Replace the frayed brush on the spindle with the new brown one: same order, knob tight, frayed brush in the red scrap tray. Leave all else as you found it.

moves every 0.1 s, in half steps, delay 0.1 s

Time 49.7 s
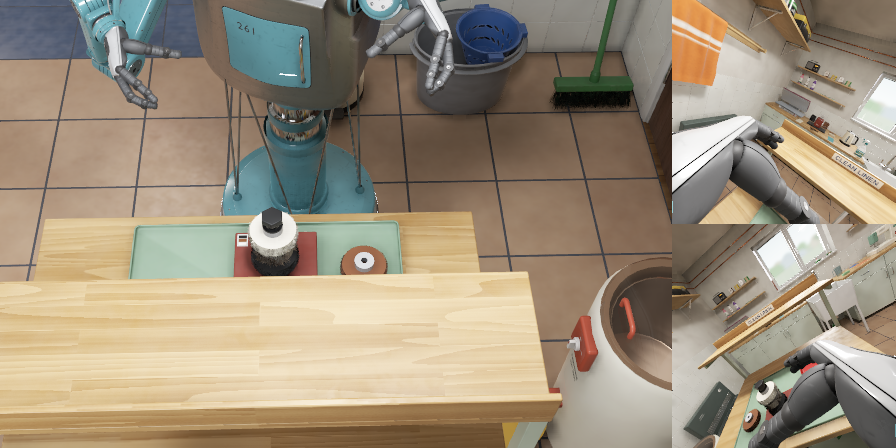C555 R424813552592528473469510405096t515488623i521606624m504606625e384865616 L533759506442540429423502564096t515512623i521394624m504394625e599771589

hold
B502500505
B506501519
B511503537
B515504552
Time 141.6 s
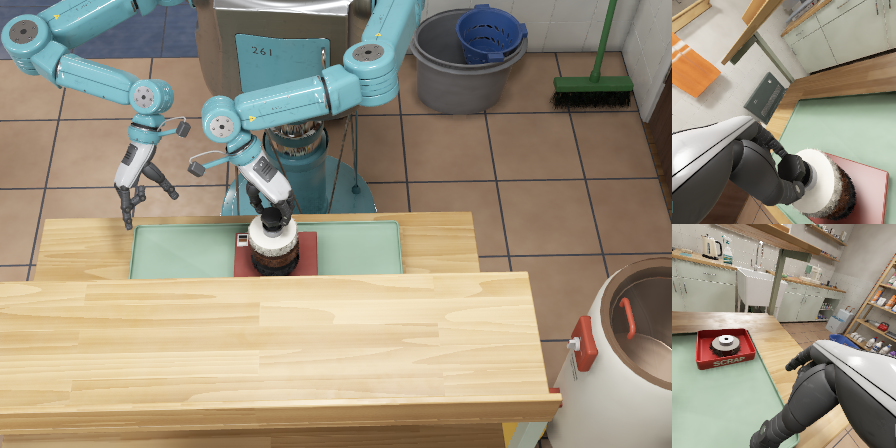C555 R416859508528591469426500433066t515492624i515601625m506543574e357814575 L477845495500600501414500551023t515480625i515427626m507457574e522790533

L500500500500592500500t501488497i502514496m500500497
L500502500500610500500t501479495i503522494
L500500500500616500500t501478495i503522494m500500497e602490498
L500500502500614500500m500500497
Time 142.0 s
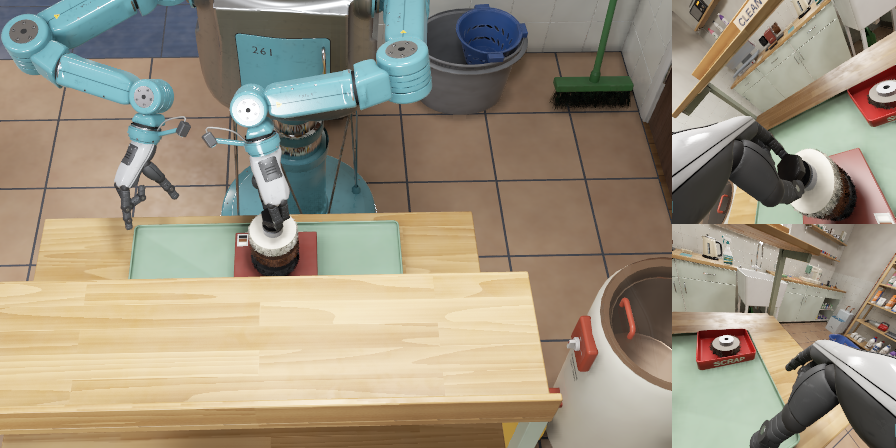C555 R416859508528591469426500433066t515492624i515601625m506543574e357814575 L477845494500600500466500594021t515478624i515429625m507456571e537787532

L500500502502614500500m500500497e602506510
L500500502502612500500m500500497
L500500502502606502500m500500497e569520512
L500500502502600502500e551518510
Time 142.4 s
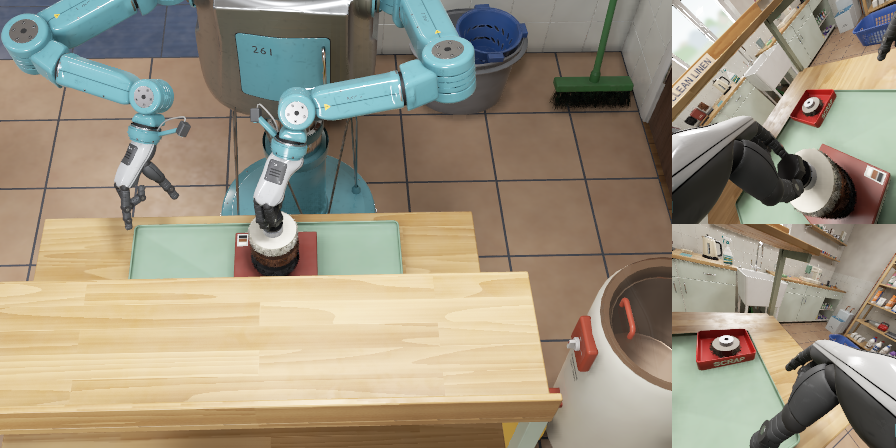C555 R416859508528591469426500433066t515492624i515601625m506543574e357814575 L477845495501600500545499589020t515477624i516429625m507456568e557788533

L500500502500594502500i502523493m500500497
L500500500500590500500
L500500500502588500500
L500500500502590500500m500499498e475570486
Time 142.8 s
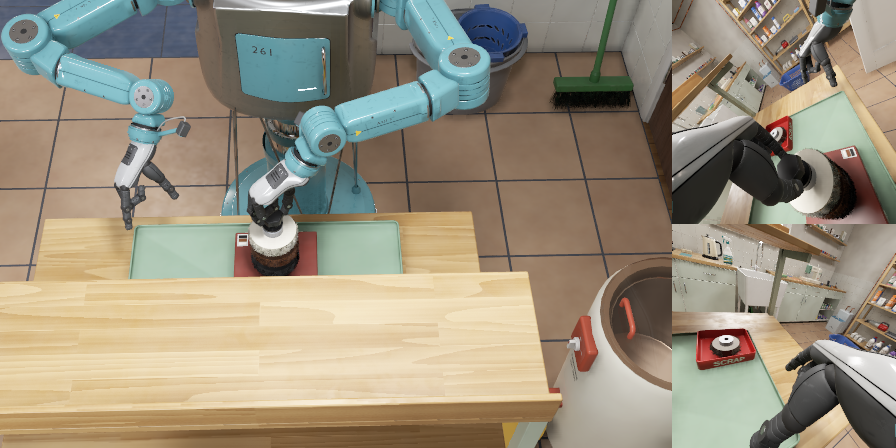C555 R416859508528591469426500433066t515492624i515601625m506543574e357814575 L477845494501600499591500542020t515477624i514429625m507456565e564793534

L500500500502594500500t501486497i503516497m500499499e449578482
L502500500502604500500t500496499i501505499m500500501
L502500502500606500500t500501500i500499500m500501501
L500500502500592500500t500502500i500499500
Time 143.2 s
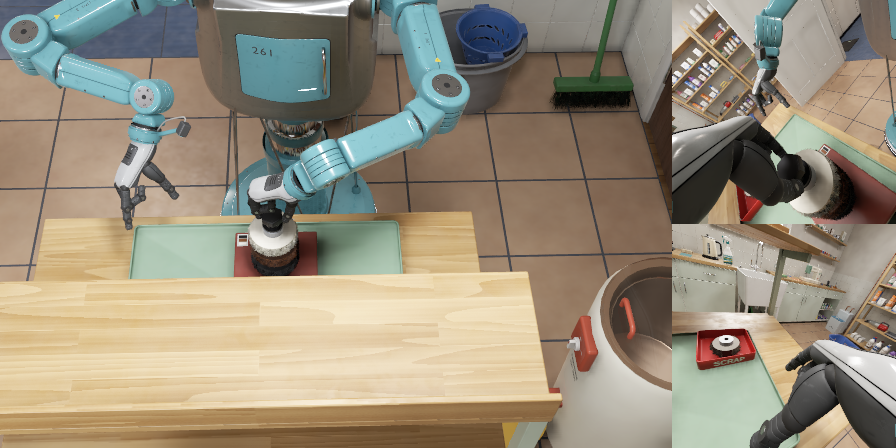C555 R416859508528591469426500433066t515492624i515601625m506543574e357814575 L477845494500600500596500473021t515478624i514427626m507456564e555806531

L500500502500562500500t500502500i500499500
L500500500498510500500t500502500i500498500
L500502498498460498500t499505500i500495500m500500502
L502502498500418498500t499506500m500500506e592502509
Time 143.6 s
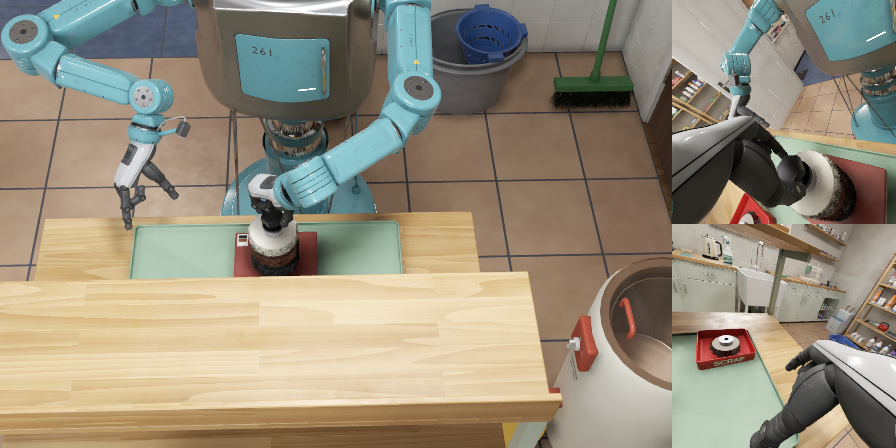C555 R416859508528591469426500433066t515492624i515601625m506543574e357814575 L477845495500600500585500447025t516481624i514425626m507456565e541806530

L502500500500396500500t500504500i501497500
L502498502500394502500t500501500m499500506
L500500502500400502500m499500504
L498500500500406502500m500500503
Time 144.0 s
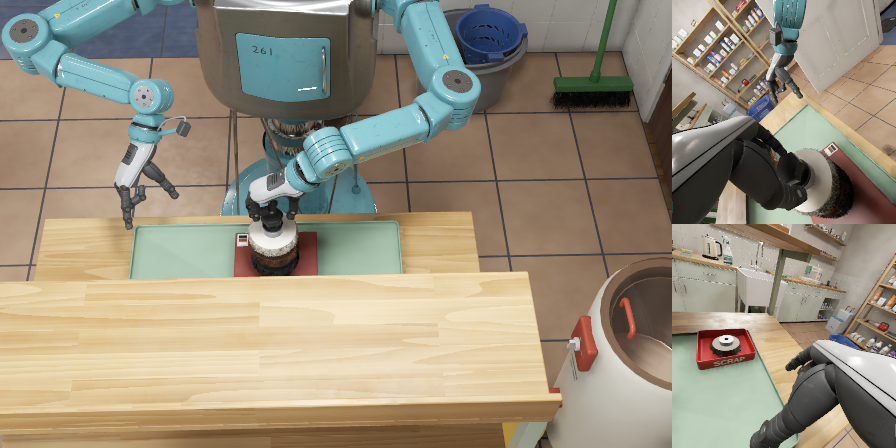C555 R416859508528591469426500433066t515492624i515601625m506543574e357814575 L477845495501600500599499515032t515486624i515421626m506457572e560805532

L498500500500408502500
L500498502500406502500m500500501
L500498500500400500500
L498498498500396500500
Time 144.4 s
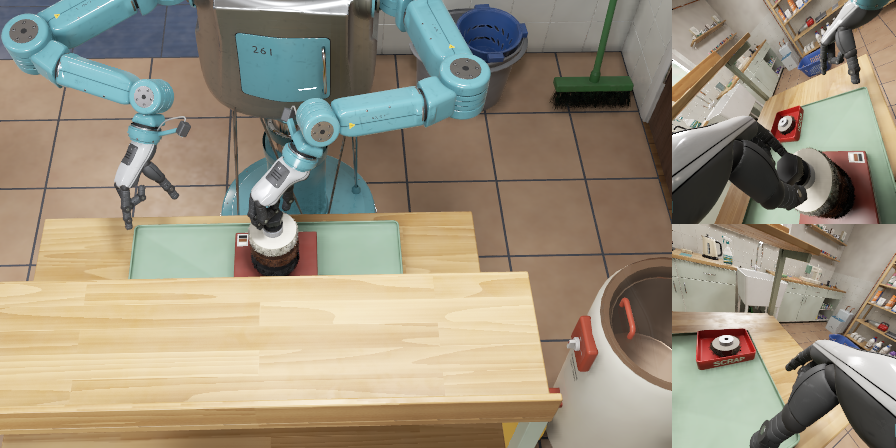C555 R416859508528591469426500433066t515492624i515601625m506543574e357814575 L477846495501600500574499567031t515485624i515421626m506457574e564799534

L498500498500390502500
L498500498500386502500e415486485
L500500500500384500500
L500500500500384498500e394488495
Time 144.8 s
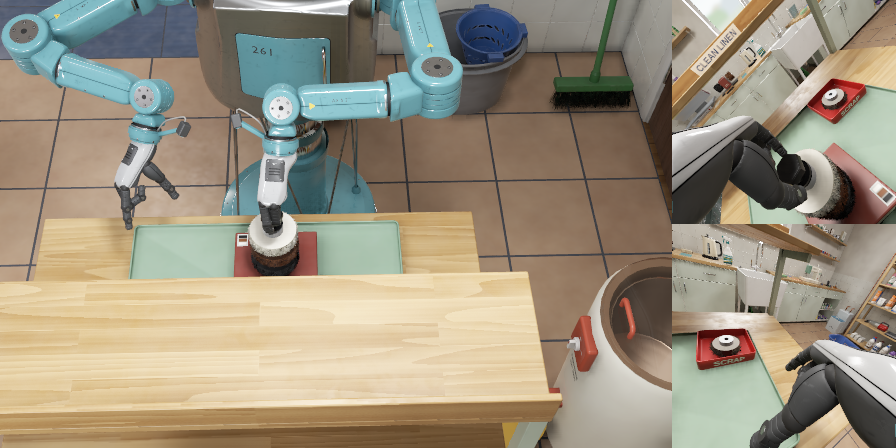C555 R416859508528591469426500433066t515492624i515601625m506543574e357814575 L477845495500600500506500600031t515485624i515421626m506457574e551796531

L500500502500384498500e387472505
L500500502500388498500t500497500i500503500e392454517
L500498500500406500500t500495500i500506500
L500496500500430500500t500495500e437498513
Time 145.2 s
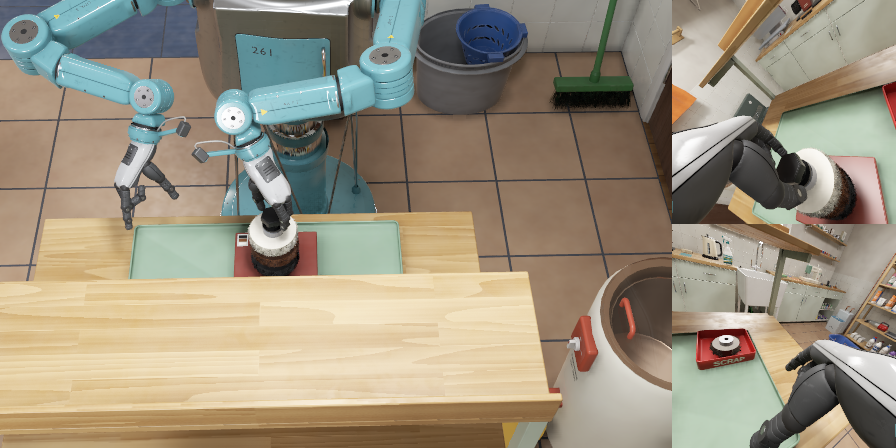C555 R416859508528591469426500433066t515492624i515601625m506543574e357814575 L477845494500600500425500566030t515484624i515423626m506457574e529791532

L500502502500462500500t500495500i500506500
L500502500500486500500t500496500i500505500
L500500500t500496500
Lt500496499i500506499
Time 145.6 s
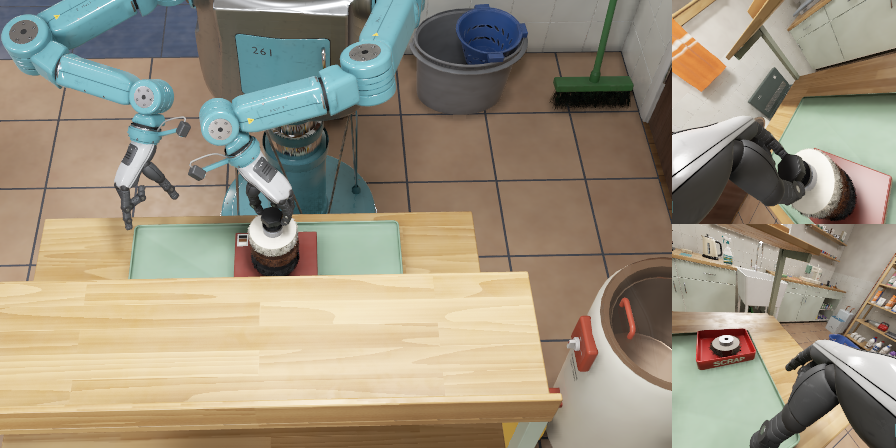C555 R416859508528591469426500433066t515492624i515601625m506543574e357814575 L477845495500600500411500545023t515480625i515428626m506457574e521791533

Lt501487497i502514496m500500498
L500500500500514500500t502480495i503521494m500500497
L500500500500538500500t502479494i503522493m500500497
L500500500500566500500t502478494i503523493m500500497
L500500500500592500500m500500497e579476492
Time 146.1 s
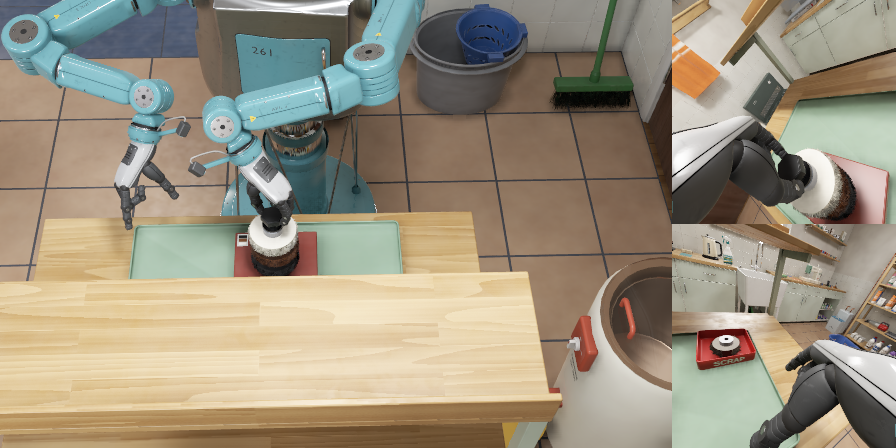C555 R416859508528591469426500433066t515492624i515601625m506543574e357814575 L477845495500600501417500556020t515478624i515430625m506457571e524790533

L500500500500608500500m500500497
L500500500500614500500m500500497
L498500500502614500500e606500505
L498500502502614500500m500500497
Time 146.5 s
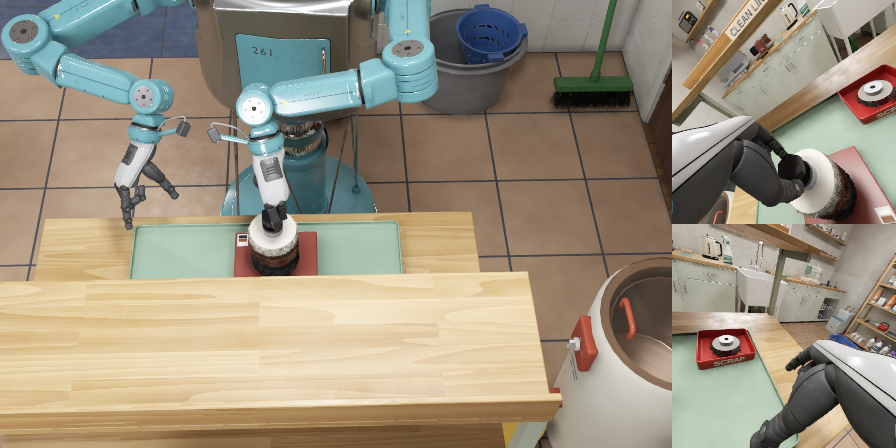C555 R416859508528591469426500433066t515492624i515601625m506543574e357814575 L477846494501600500476500597020t515478624i515430625m506457568e542787532

L500500502500612502500e591512513
L500500502500608502500
L500500502500600500500m500499498e547514510
L500500502502592500500
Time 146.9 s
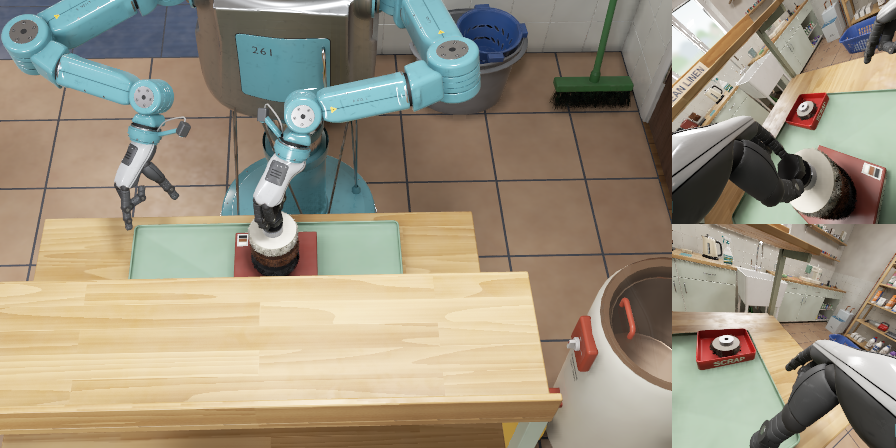C555 R416859508528591469426500433066t515492624i515601625m506543574e357814575 L477846494501600500553500585019t515477624i515429625m506457565e561789534

L500500502502588500500
L500500502502586500500
L500500502502588500500e475570486
L500500502502594500500t501484497i502518496e451580482
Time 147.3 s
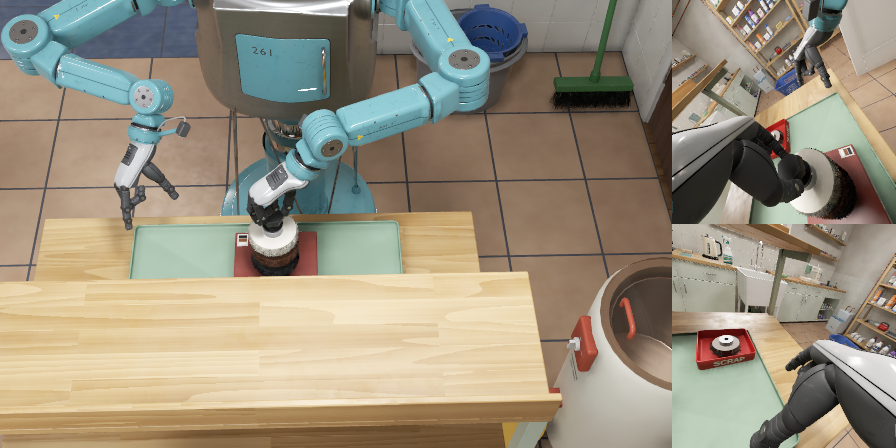C555 R416859508528591469426500433066t515492624i515601625m506543574e357814575 L477846494501600499590500543020t515477624i515429625m506456563e564795534

L502500502502602500500t500494499i500506499
L502500502500608498500t500501500i500499500
L500500502500594500500i501499500
L500500502500566500500t500502500i501499500
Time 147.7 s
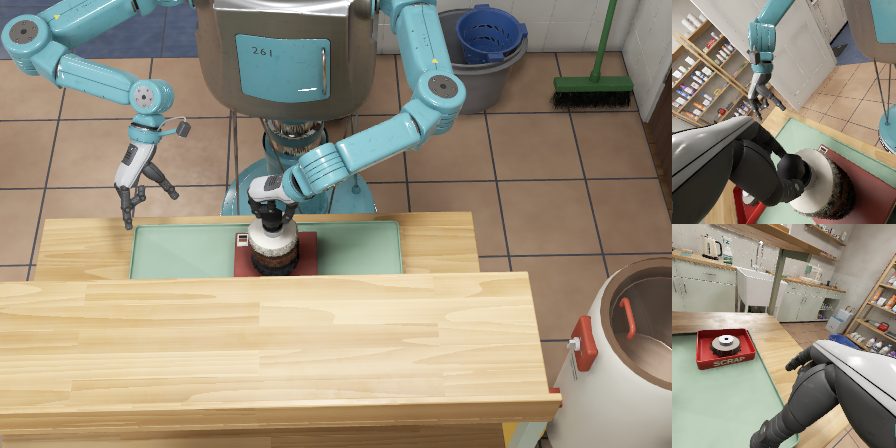C555 R416859508528591469426500433066t515492624i515601625m506543574e357814575 L477846494500600500597500475021t515477624i514428626m506456563e550807530

L500500502500514500500t500502500i501499500
L500500500498464498500t499505500i500496500m500500502
L502502498498422498500t499506500i500495500m500501506e590504507
L502502500500400500500m500500506
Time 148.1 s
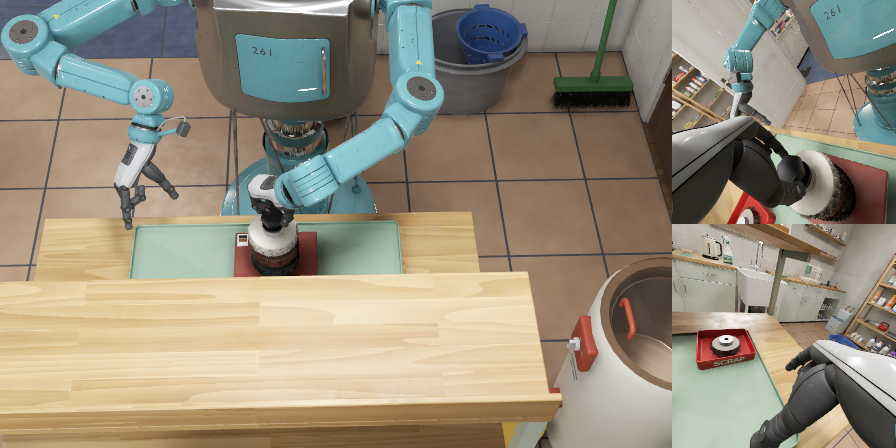C555 R416859508528591469426500433066t515492624i515601625m506543574e357814575 L477845495500600500587500451026t516481624i515425626m506456564e545807530

L500500502500394502500t500502500m500500506
L500498502500400502500m500500505
L500498500500404502500m500500504e541460513
L498500500500406502500m500500503
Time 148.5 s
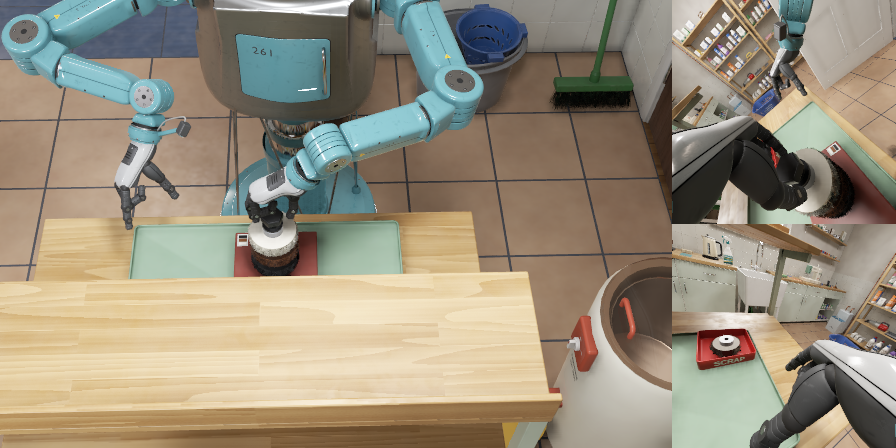C555 R416859508528591469426500433066t515492624i515601625m506543574e357814575 L477846495501600499599499513032t515486624i515421626m506456570e562804533

L498498502500406502500e496478500
L500500500502402502500
L500500498500396502500
L498498498500392500500e431478484
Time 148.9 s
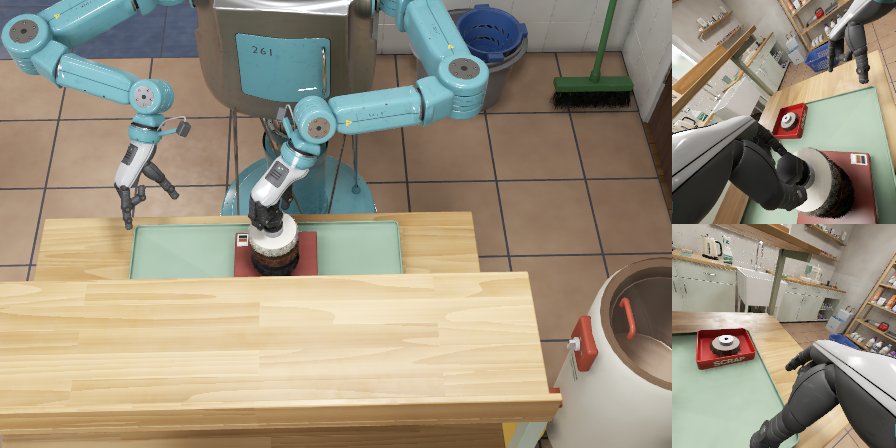C555 R416859508528591469426500433066t515492624i515601625m506543574e357814575 L477846495501600500569499572032t515486624i515421626m506456574e563799533

L498498500500388500500
L500500498500384500500e401488488
L500500498500382500500e394488495
L500500502500384498500e389472505
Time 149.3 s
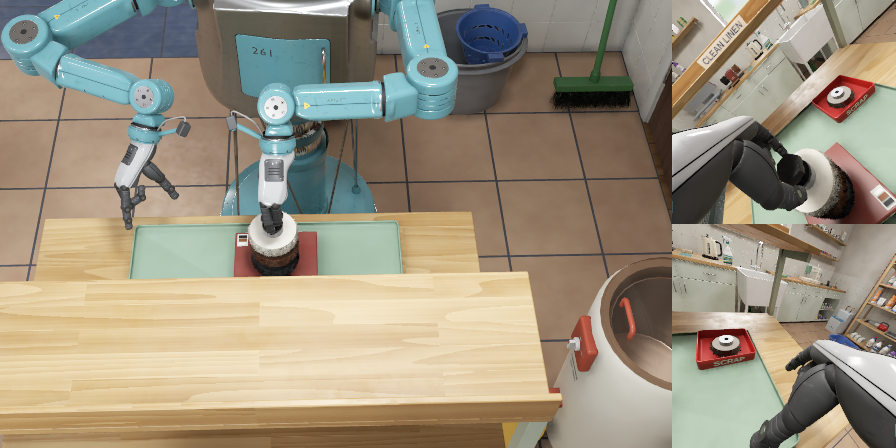C555 R416859508528591469426500433066t515492624i515601625m506543574e357814575 L477846495500600501498499600032t515486624i515421626m506456574e547796530

L500500502500386498500t500498500i500502500e386458515
L500500500500404498500t500492500i500505500e410470519
L500498500500430500500t500490500i500506500
L500498502500480500500t500496500i500506500
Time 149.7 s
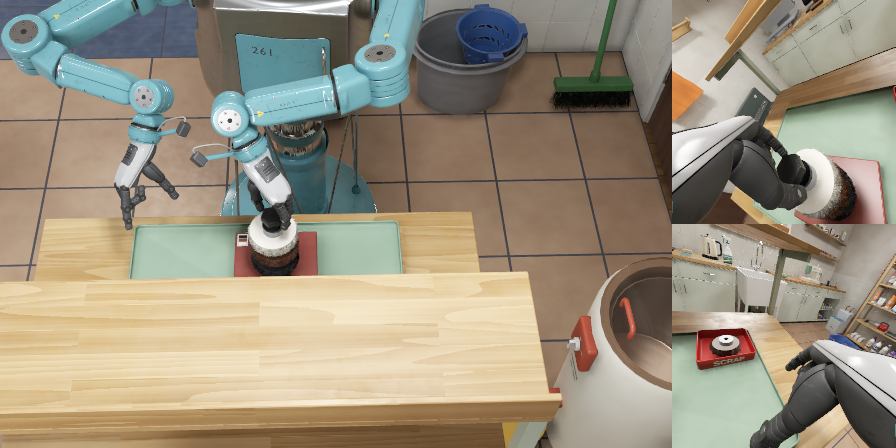C555 R416859508528591469426500433066t515492624i515601625m506543574e357814575 L477846494500600500426500567031t515485624i515422626m506456574e526790532

L500500500500532500500t500502500i500506500
L500500498500576500500t500497499i500505499
L500500500500602500500t500488498i501511498m500500497e589476493
L500500500500612500500t501485497i502512497
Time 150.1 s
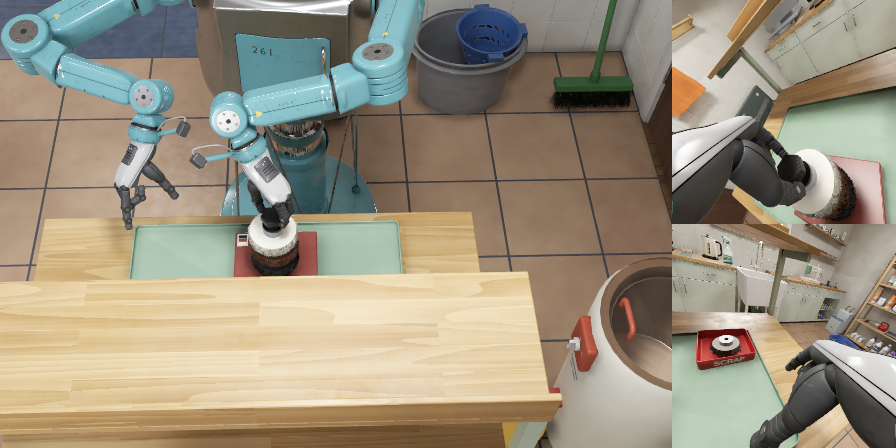C555 R416859508528591469426500433066t515492624i515601625m506543574e357814575 L477846494500600501424500565024t515481624i515427626m506456574e529789532

L500500500500614500500t501485497i502513497m500500497
L500500500500614502500t501484497i502515496m500500497e606502507
L500500502502614502500t501482496i502517495m500500497
L500500502500610500500t501480495i502519495m500500497
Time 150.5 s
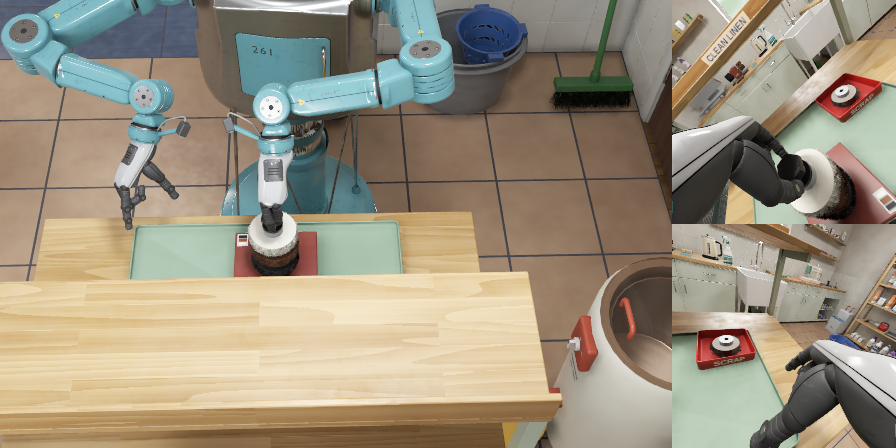C555 R416859508528591469426500433066t515492624i515601625m506543574e357814575 L477846494500600500504500600021t515478624i516429625m506456570e550787532

L500500500500604500500t501480495i502521494m500500497e559516511
L500500500500598500500t501481495m500500497
L500500500502590500500m500500497
L500500500502586502500
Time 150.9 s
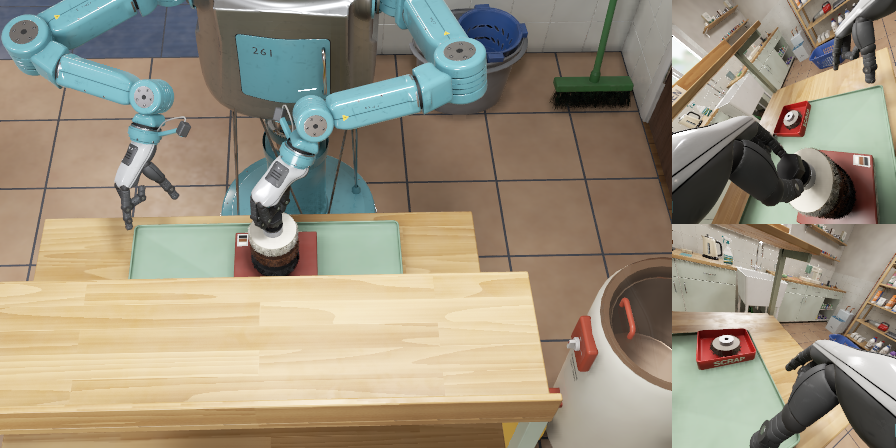C555 R416859508528591469426500433066t515492624i515601625m506543574e357815575 L477846495501600500572499569020t515477624i514428625m506456567e563790534

L500500500500588502500m500499497
L500500500498592500500e467572485
L500500500498598498500t500489498i502512498m500500499e439572483
L500500500500606500500t500499500i500501500m500501502
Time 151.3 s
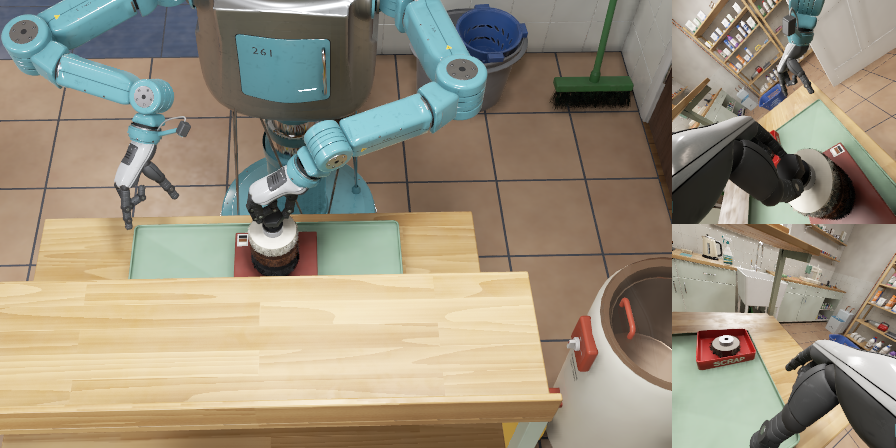C555 R416859508528591469426500433066t515492624i515601625m506543574e357814575 L477846494500600500599500513021t515477624i514428625m506455563e562802532

L500500500500602500500t500501500i500499500
L500500502500586500500t500502500i500499500
L500500502500548500500t500502500i500498500
L500500500498494498500i500498500
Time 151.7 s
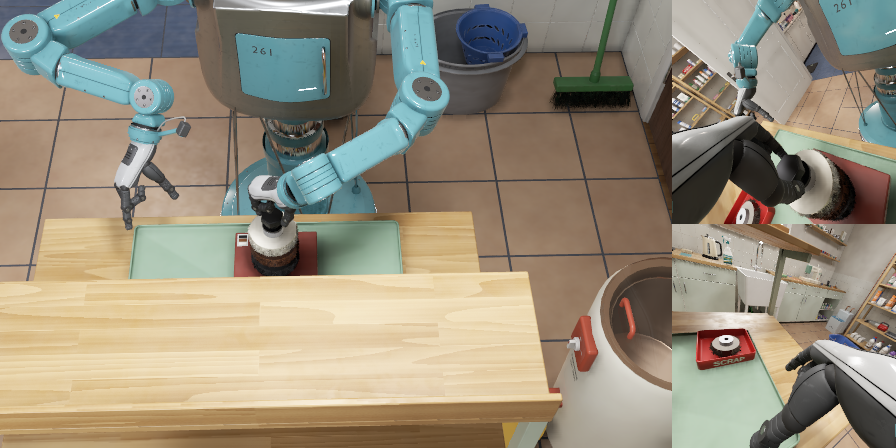C555 R416859508528591469426500433066t515492624i515601625m506543574e357814575 L477846494499600500588501453023t515479624i514426625m506456565e543807530

L502500498498446498500t499504500i500495500m500500503e568502503
L502502498498410498500t499505500i501496500m500500506
L502500500500394500500t500504500m500500506
L500500500500396502500m500500505e581478517
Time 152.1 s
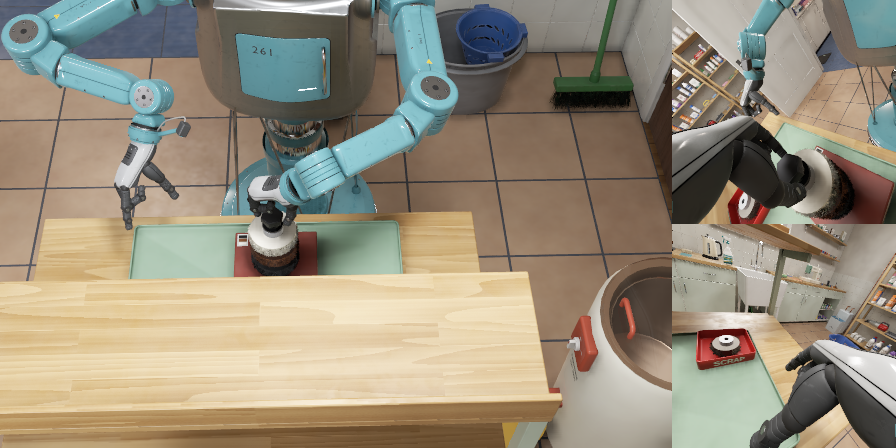C555 R416859508528591469426500433066t515492624i515601625m506543574e357814575 L477846494501600500596499473030t515484624i514422625m506457568e552807531

L500500500500402502500m500500504
L498500500500406502500
L498498502500408502500e510474505
L500498502500404500500
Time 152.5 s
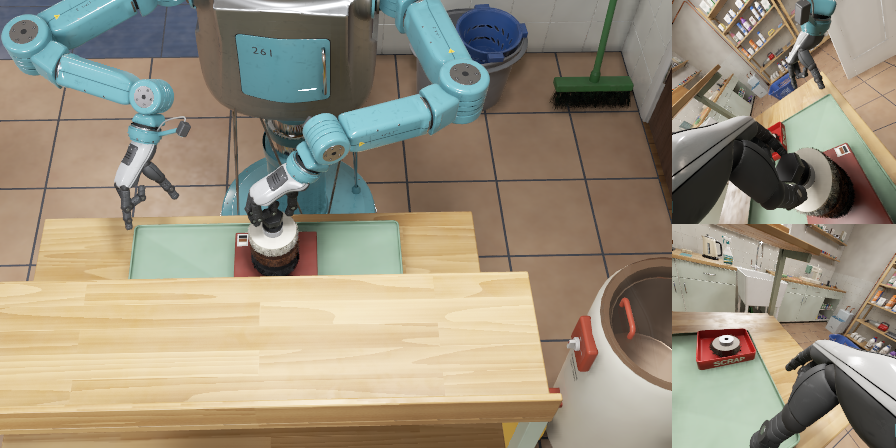C555 R416859508528591469426500433066t515492624i515601625m506543574e357814575 L477846494501600500590499543032t515485624i515421625m506457574e564801533

L500498500500398500500
L498500498500394502500
L498500498500390502500
L500500498500386500500e411484487
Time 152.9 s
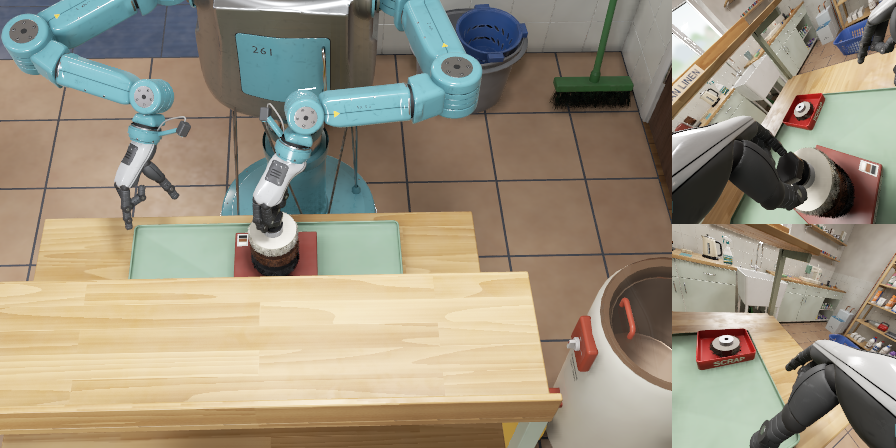C555 R416859508528591469426500433066t515492624i515601625m506543574e357814575 L477846495501600500540499592032t515485624i515421625m506457574e559797532

L500500498500384500500
L500500500500384498500e392486497
L500502502502384498500e387468507
L498500502500392498500t500495500i500505500e394458518
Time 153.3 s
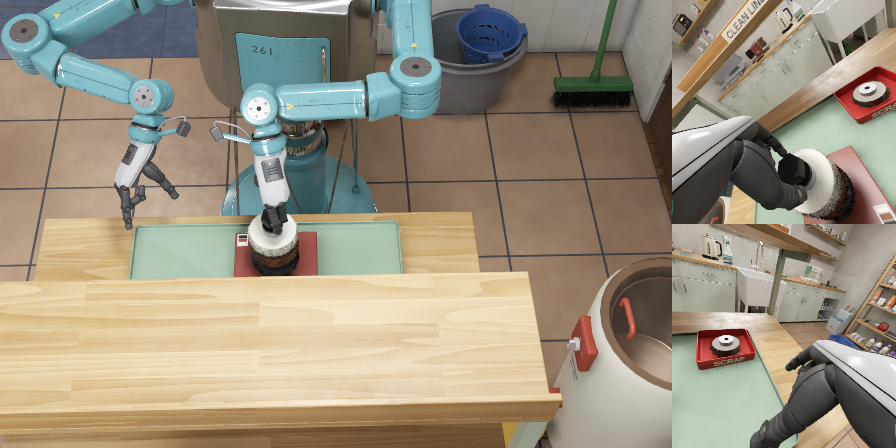C555 R416859508528591469426500433066t515492624i515601625m506543574e357814575 L477846494499600500469499595032t515485624i515421625m506457574e539795530

L498496500498412500500i500510500
L500496500498440500500t500495500i500505500
L502502500500470500500t500496500
Lt500496500i500499500
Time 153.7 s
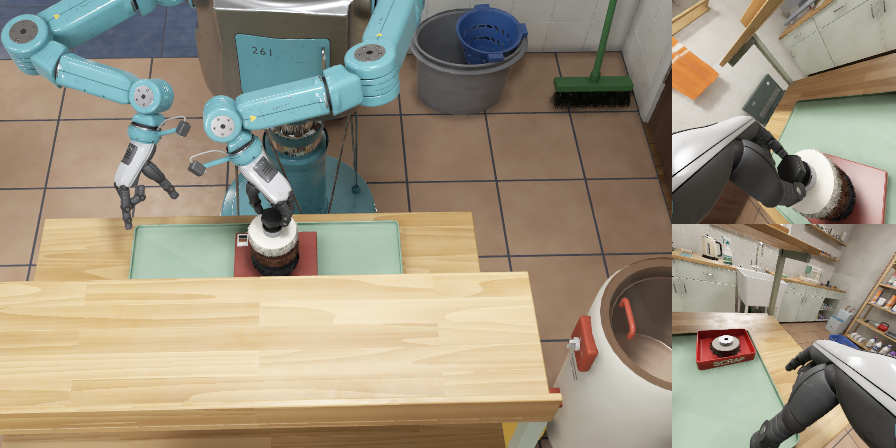C555 R416859508528591468426500433066t515492624i515601625m506543574e357814575 L477845494500600500413500549025t515481624i515427626m506457574e522791533

Lt500498500i501504500
L500500500t500491498i501511498m500500498
Lm500500497
L500500500500520500500t500491498i501510498m500500497
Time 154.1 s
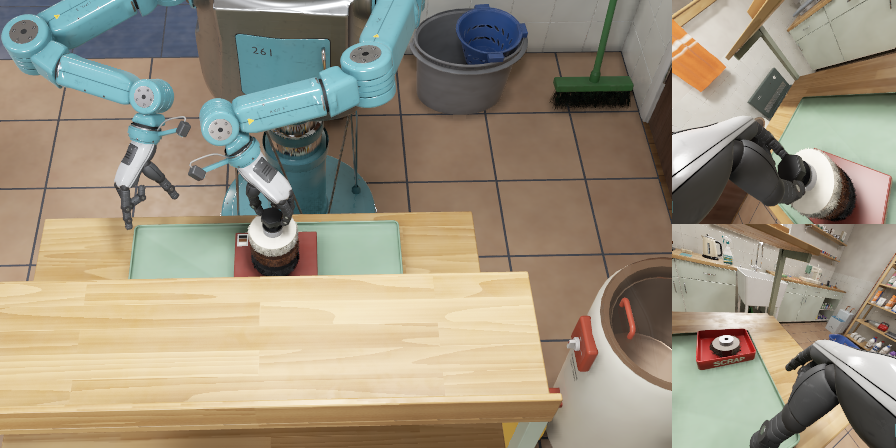C555 R416859508528591469426500433066t515492624i515601625m506543574e357814575 L477846495500600500411500546022t516479624i515428626m506457574e521791533

L500500500500546500500t500489498i501511498m500500497e535480495
L500500500500576500500i501512498m500500497
L500500500500598500500m500500497
L500500500502610500500t501488498i502513497m500500497
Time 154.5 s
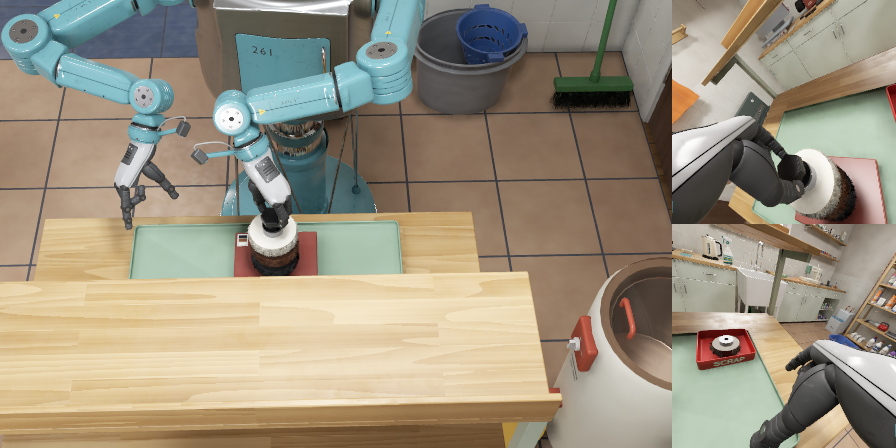C555 R416859508528591469426500433066t515492624i515601625m506543574e357814575 L477846494500600500436500577021t515479624i515429625m506456569e528788532

L500500500502614500500t501485497i503516496m500500497e602492500
L500500502500616500500t501483496i503518495m500500497
L500500502500614500500t501480496i503520495m500500497e596512510
L500500502502610500500t501479495i503522494
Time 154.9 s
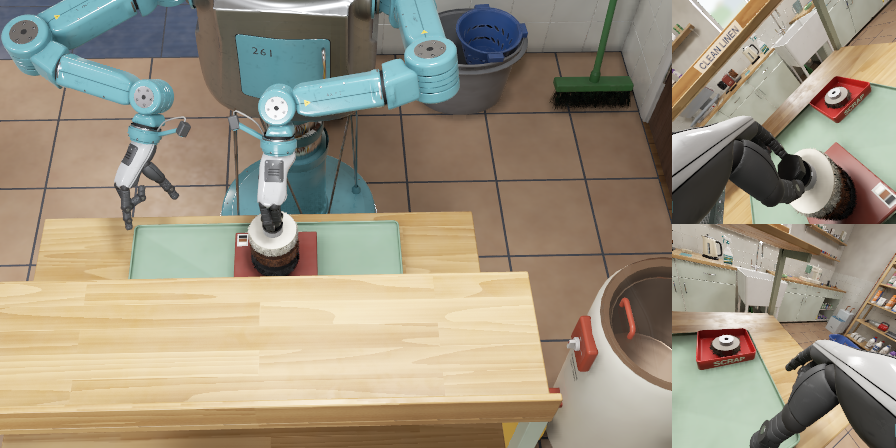C555 R416859508528591469426500433066t515492624i515601625m506543574e357815575 L477846494501600500513500599020t516478624i515429625m506456565e549787532

L500500502502604500500i503523493m500499498e565514513
L500500502502598502500e543514510
L500500500502590502500t502481495i503522493m500499499
L500500500502586502500t502483495i503521494
